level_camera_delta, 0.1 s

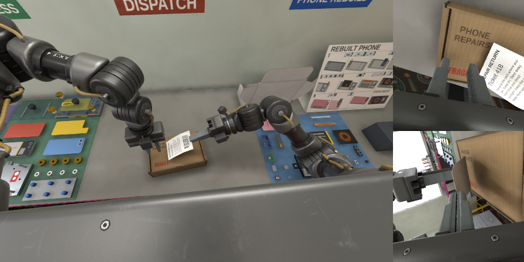R -12 486 247, -92 34 -21, 33 94 7, 0. L -156 510 216, 2 99 -11, 97 0 22, 27. Base. Head -6 60. Camera 631, 0 87 50, 100 0 0

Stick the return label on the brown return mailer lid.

R500500500 L499500499 B500500500
